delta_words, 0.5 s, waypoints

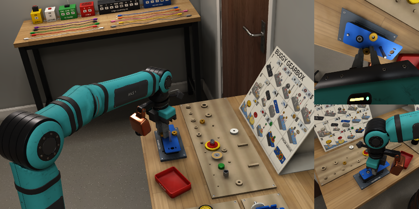R -66 862 1186, 0 100 0, 69 0 -72, 20. Camera 928, -5 53 85, 99 10 0

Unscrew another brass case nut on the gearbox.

R down 1 cw 21 open 15
